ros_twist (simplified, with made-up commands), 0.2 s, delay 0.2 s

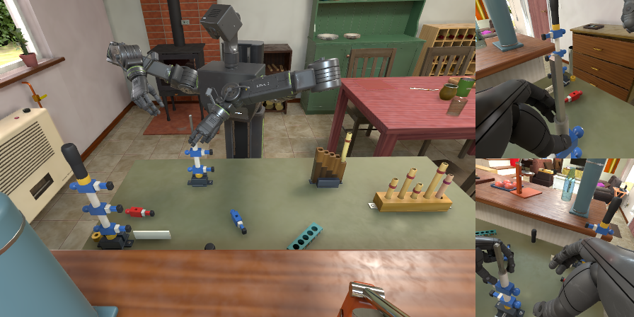R 454 -118 304, -15 47 -87, 96 28 -1, 47, tips 13 9 105, 20 69 105, 6 69 105, -8 34 55, -18 33 50. L 455 7 200, 2 -57 -82, -100 2 -3, 26, tips 12 -20 105, 20 -59 106, 5 -58 105, -9 -35 48, -18 -35 44. Base. Camera 1107 402 643, -77 -28 -58, -33 94 -3

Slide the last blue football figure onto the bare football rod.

right_twist: {linear: {x: 0.000, y: 0.000, z: 0.000}, angular: {x: 0.00, y: 0.00, z: 0.00}}
right_gripper: {position: 0.047}
right_thumb: {thumb_x: 0.000, thumb_y: 0.000, thumb_z: 0.000}
right_index: {index_x: 0.000, index_y: 0.000, index_z: 0.000}
right_middle: {middle_x: 0.000, middle_y: 0.000, middle_z: 0.000}
right_ring: {ring_x: 0.000, ring_y: 0.000, ring_z: 0.000}
right_little: {little_x: 0.000, little_y: 0.000, little_z: 0.000}
left_twist: {linear: {x: 0.026, y: 0.070, z: 0.013}, angular: {x: 0.03, y: 0.00, z: -0.22}}
left_gripper: {position: 0.040}
left_thumb: {thumb_x: -0.001, thumb_y: 0.030, thumb_z: 0.000}
left_index: {index_x: 0.000, index_y: -0.026, index_z: 0.000}
left_middle: {middle_x: 0.000, middle_y: -0.031, middle_z: 0.000}
left_ring: {ring_x: 0.000, ring_y: 0.008, ring_z: 0.011}
left_little: {little_x: 0.002, little_y: 0.003, little_z: 0.008}
cmd_vel: {linear: {x: 0.000, y: 0.000}, angular: {z: 0.00}}
